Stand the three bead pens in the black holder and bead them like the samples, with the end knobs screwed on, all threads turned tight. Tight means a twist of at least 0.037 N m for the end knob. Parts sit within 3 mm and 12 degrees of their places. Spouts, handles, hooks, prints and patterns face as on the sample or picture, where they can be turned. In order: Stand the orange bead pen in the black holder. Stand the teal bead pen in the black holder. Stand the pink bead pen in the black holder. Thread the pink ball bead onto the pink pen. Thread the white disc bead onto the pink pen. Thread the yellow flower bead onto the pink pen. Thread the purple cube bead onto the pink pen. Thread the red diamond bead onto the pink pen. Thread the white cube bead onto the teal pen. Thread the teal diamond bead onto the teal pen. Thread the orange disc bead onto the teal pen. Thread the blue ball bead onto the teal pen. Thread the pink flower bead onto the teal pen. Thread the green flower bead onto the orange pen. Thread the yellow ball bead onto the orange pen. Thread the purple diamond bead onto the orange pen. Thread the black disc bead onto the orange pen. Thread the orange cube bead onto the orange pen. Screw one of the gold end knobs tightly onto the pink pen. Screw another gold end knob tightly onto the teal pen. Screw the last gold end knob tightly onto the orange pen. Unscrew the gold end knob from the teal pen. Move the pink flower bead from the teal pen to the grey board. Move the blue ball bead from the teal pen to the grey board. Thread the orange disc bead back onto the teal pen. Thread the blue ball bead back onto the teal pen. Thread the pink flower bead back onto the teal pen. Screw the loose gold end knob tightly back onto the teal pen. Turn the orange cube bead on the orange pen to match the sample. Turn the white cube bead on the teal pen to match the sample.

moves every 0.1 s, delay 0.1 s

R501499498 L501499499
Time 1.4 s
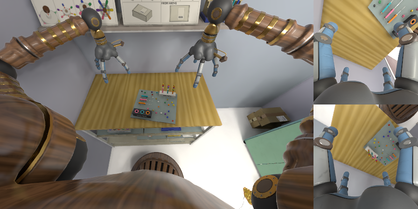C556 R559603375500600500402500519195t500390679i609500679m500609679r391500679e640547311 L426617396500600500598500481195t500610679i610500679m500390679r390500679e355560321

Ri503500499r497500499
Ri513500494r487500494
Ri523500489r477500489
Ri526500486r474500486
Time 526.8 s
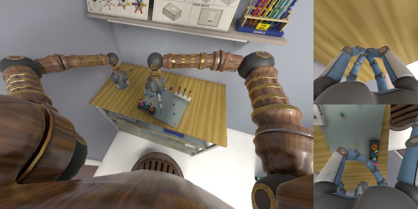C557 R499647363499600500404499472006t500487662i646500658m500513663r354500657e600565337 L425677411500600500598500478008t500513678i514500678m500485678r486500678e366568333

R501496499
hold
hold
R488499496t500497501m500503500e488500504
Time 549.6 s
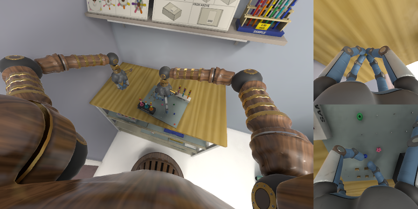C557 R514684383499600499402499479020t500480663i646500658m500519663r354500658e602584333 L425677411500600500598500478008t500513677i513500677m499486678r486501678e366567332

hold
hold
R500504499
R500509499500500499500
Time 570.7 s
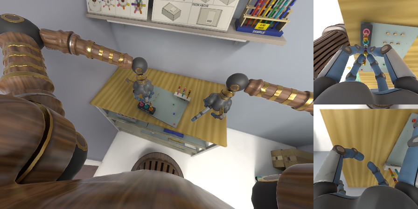C556 R591655335500600500455500589021t500480663i646500657m500520662r354500658e669568267 L480653360500600499448501585017t500519679i519500679m500482679r482500679e384541346

L499500499500454500500e501504501
L499499499500453500500
L499499499500454500500e499502500
L500500499500454500500
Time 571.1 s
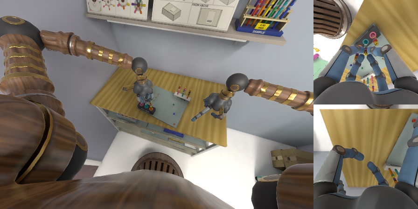C556 R591654335500600500455500589021t500480663i646500657m500520662r354500658e669568267 L479653360501600500405501530018t500519679i519500679m500481679r481500679e384542346

L500499499500454500500
L499499499500454500500e500504501
L499500499500454499500
L500500499500454499500e499504500
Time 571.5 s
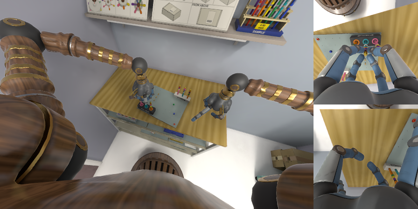C556 R591655335500600500455500589021t500480663i646500657m500520662r354500658e669568267 L479653360501600500409501460018t500519679i519500679m500481679r481500679e383544346

L499500499500454500500
L499499499500454500500
L500499499500454500500e499505501
L499499499500454500500
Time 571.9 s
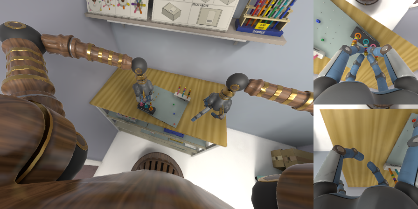C556 R591654335500600500455500589021t500480663i646500657m500520662r354500658e669568267 L480653360501600500458501409018t500519679i519500679m500481679r481500679e382546346

L499500499500454500500e500504501
L499500499500454499500
L500499499500454500500e500506501
L500499499500453500500
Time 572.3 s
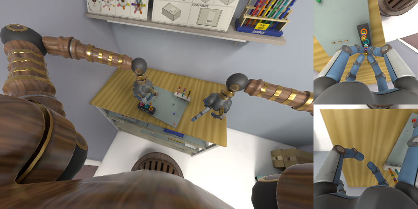C556 R591655335500600500455500589021t500480663i646500657m500520662r354500658e669568267 L480653360500600500528500404018t500519679i519500679m500481679r481500679e382548346

L500499499500453500500e500505501
L499500499500454500500
L499500499500455500500e500506501
L499500499501462500500
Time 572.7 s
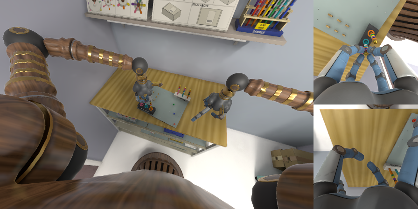C556 R591655335500600500455500589021t500480663i646500657m500520662r354500658e669568267 L480653360500600500584500446018t500519679i519500679m500481679r481500679e381550346

L499499499501472500500t500499500i499500500m500501500r501500500
L499499498500482500500t500496500i495500500m500505500r505500500
L500499499500491500500
L500500499500510500500t500495500i495500500m500506500r505500500e501497501
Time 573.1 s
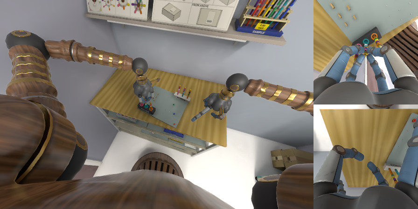C556 R591655335500600500455500589021t500480663i646500657m500520662r354500658e669568267 L480653360500600500597501474012t500516679i516500679m500484679r484500679e381552346

L500500499500532500500t500499500i498500499m500503499r502500499
L500499499500544500500t500497498i494500496m500506496r506500496e501494501
L499500499500546500500t500495496i491500494m500509494r509500494
L499500499500546500500r508500495e502495501
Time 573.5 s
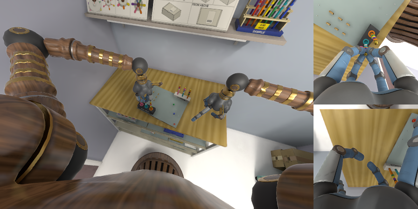C556 R591655335500600500455500589021t500480663i646500657m500520662r354500658e669568267 L479653360500600501566501425008t500514678i514500678m500487678r486500678e381550346

L499500499500546500500i493500496m500507496
L499499499500546500500e503495501
L499499499500546500500
L500499499500546500500e502496501
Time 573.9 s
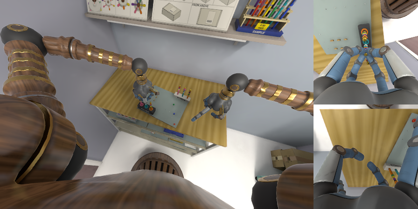C556 R591655335500600500455500589021t500480663i646500657m500520662r354500658e669568267 L479653360500600501500501400008t500514678i514500678m500487678r486500678e382547346

L500499499500546500500
L499499499500546500500e503496501
L499500499500546500500
L499500499500546500500e502497501
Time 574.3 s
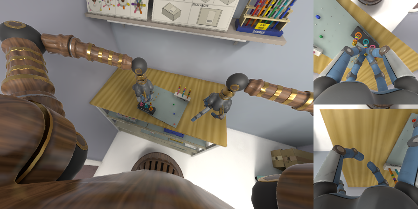C556 R591655335500600500455500589021t500480663i646500657m500520662r354500658e669568267 L480653360501600500434501425008t500514678i514500678m500487678r486500678e382545346

L499499499500546500500
L500499500500546500500e504497502
L500500499500546500500
L499500499501546500500e505498502
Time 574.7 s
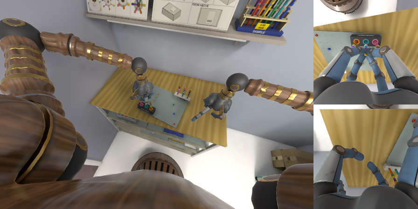C556 R591654335500600500455500589021t500480663i646500657m500520662r354500658e669568267 L480653360501600499401501486008t500514678i514500678m500487678r486500678e383543346

L499499499501546500500
L500499499500546500500e504497502
L500499499500546500500
L499499499500546500500e505499502
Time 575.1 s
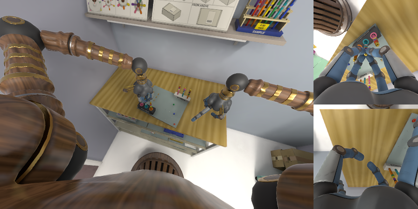C556 R591655335500600500455500589021t500480663i646500657m500520662r354500658e669568267 L480653360501600499416501555008t500514678i514500678m500487678r486500678e384542346

L499500499500546500500
L499499499501546500500e505499502
L499499499501546500500
L500499499500546500500e505497502
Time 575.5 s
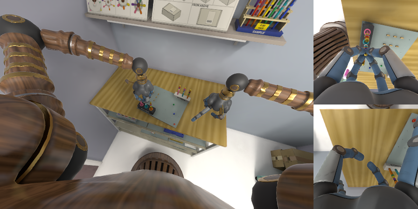C556 R591655335500600500455500589021t500480663i646500657m500520662r354500658e669568267 L480653360500600500473500596008t500514678i514500678m500487678r486500678e385541347

L500500499500546500500
L499500499500546500500e502497501
L499500499500546500500
L499499499500546500500e502499501
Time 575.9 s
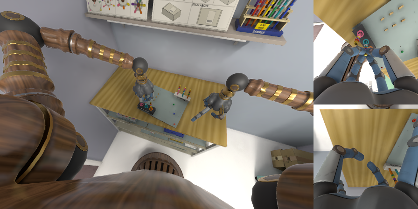C556 R591655335500600500455500589021t500480663i646500657m500520662r354500658e669568267 L480653360499600499543501590008t500514678i514500678m500487678r486500678e386539347

L499499499500545500500
L499499499501532500500
L500499499501513499500
Le502500501
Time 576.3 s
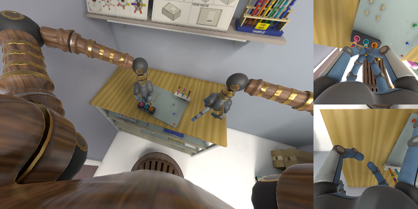C556 R591654335500600500455500589021t500480663i646500657m500520662r354500658e669568267 L480653360500600500579500561008t500514678i514500678m500487678r486500678e385539347

hold
Lt500496498i494501497m500506497r506500497
Lt500498499i497500499m500503499r503500499
L499499499500500500500t500501500i501500500m500499500r499500500
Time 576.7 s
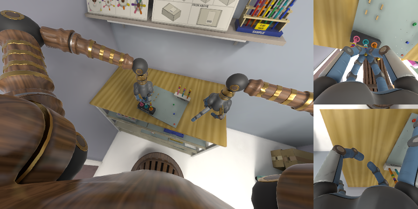C556 R591655335500600500455500589021t500480663i646500657m500520662r354500658e669568267 L480653360500600500579500561008t500514678i514500678m500486678r486500678e386539347

Lt500501500
Lt500502500i502500500m500498500r498500500
hold
L499500499500499500500
L499500499500486500500i501500500m500498500r499500500
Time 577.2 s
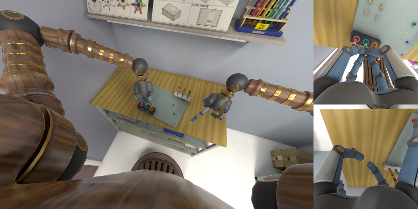C556 R591655335500600500455500589021t500480663i646500657m500520662r354500658e669568267 L480653360500600500579500561012t500516678i516500678m500484678r484500678e386539347

L499499499500467500500t500501500i502500500m500498500r498500500e502502501
L499499499500456500500m500498500
L500499499500454500500t500502501e503504502
L500500499500454500500r499500501
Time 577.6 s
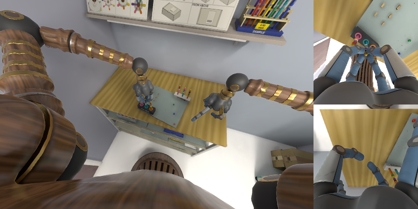C556 R591655335500600500455500589021t500480663i646500657m500520662r354500658e669568267 L479653360500600500538500592015t500517678i518500678m500483678r483500678e385539347

L499500499500454500500e501503501
L499500499500454501500
L500499499501454501500
L500499499501454500500e500503501
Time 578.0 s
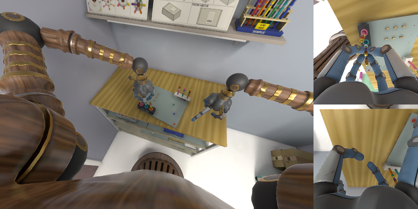C556 R591654335500600500455500589021t500480663i646500657m500520662r354500658e669568267 L480653360499600500468500595017t500518679i518500678m500482678r482500679e385541347

L499499499500454500500
L499499499500454500500e501503501
L499500499500454500500
L499500499500454500500e501505501
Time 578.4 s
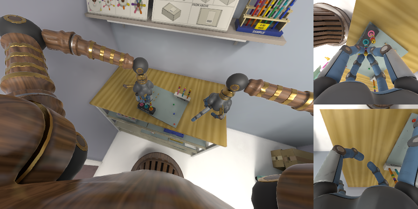C556 R591655335500600500455500589021t500480663i646500657m500520662r354500658e669568267 L480653360499600499414500550017t500518679i518500678m500482678r482500679e385542347

L499499499500454500500
L500499499501454500500e501503501
L500500499501454500500
L500499499500454500500e501503501
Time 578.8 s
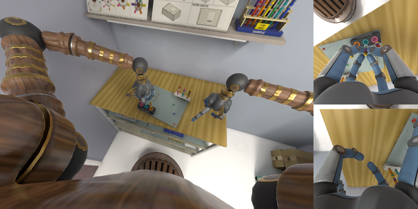C556 R591655335500600500455500589021t500480663i646500657m500520662r354500658e669568267 L480653360499600500402499481017t500518679i518500678m500482678r482500679e384543347

L499499499500454500500
L499499499500454500500e499504500
L499500499500454500500
L499499499500454500500e499504500
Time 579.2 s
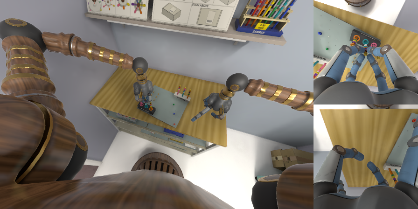C556 R591654335500600500455500589021t500480663i646500657m500520662r354500658e669568267 L479653360500600499439499421017t500518679i518500678m500482678r482500679e383544347

L500499499500454500500
L500499499501454500500e501504501
L499500499501454500500
L499500499500454500500e498504500
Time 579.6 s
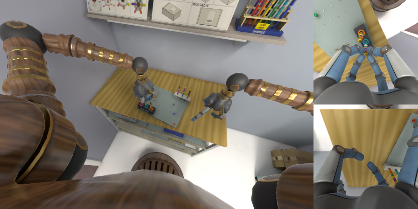C556 R591654335500600500455500589021t500480663i646500657m500520662r354500658e669568267 L480653360500600500505500400017t500518679i518500678m500482678r482500679e383546346

L499500499500454500500
L499499499500454500500e499504500
L500499498500454500500
L500499499501455500500e501504501
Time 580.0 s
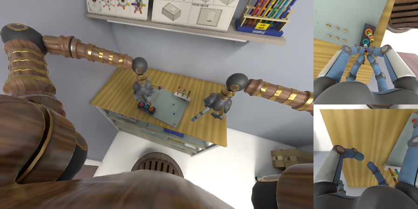C556 R591654335500600500455500589021t500480663i646500657m500520662r354500658e669568267 L479653360500600499570499428017t500518679i518500678m500482678r482500679e382547346

L499499499501463500500
L499499499500474500500t500498500i499500500m500501500r503500499
L499500499500484500500t500495500i496500500m500504500r506500499
Lr505500500
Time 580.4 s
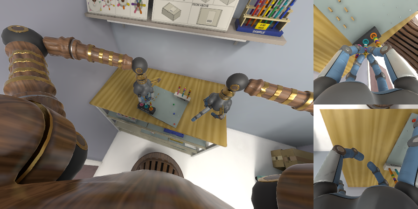C556 R591654335500600500455500589021t500480663i646500657m500520662r354500658e669568267 L480652360500600499596500471015t500518679i518500678m500482679r483500679e381549346

L500499499500515500500t500495500i496500500m500505500r504500500e504497502
L500499499500536500500t500499499i499500499m500501499r501500499
L499500499500545500500t500496497i495500496m500506496r506500496e501496501
L499500499500547500500t500495496i492500495m500509494r509499494
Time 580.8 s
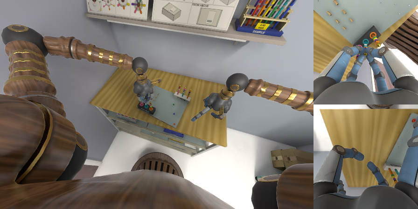C556 R591655335500600500455500589021t500480663i646500657m500520662r354500658e669568267 L480653360500600500581500442009t500514679i515500679m500485679r486500679e382547346

L499499499500547500500m500508496e502496501
L500499499500546499500r507499496
L500499499499546500500e503497502
L499500499499547500500m501507496
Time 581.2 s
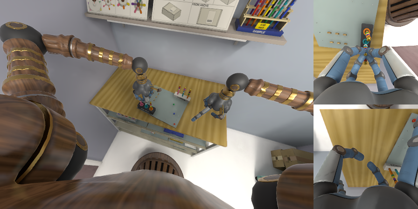C556 R591654335500600500455500589021t500480663i646500657m500520662r354500658e669568267 L480652360500600499523499403007t500513678i514500678m500486678r487500678e383545346

L500500499500547500500e503497502
L499500499500546500500
L499499499500546500500e502497501
L499499499500547500500
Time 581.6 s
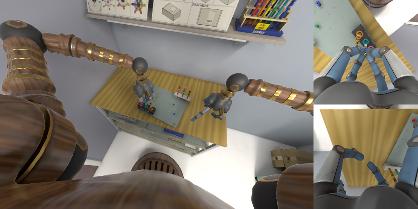C556 R591655335500600500455500589021t500480663i646500657m500520662r354500658e669568267 L479653360500600499452499412007t500513678i514500678m500486678r487500678e383544346

L500499499500547500500e503498502
L500499499499546500500e503495502
L500500499499546500500
L500500499500547500500e503499502
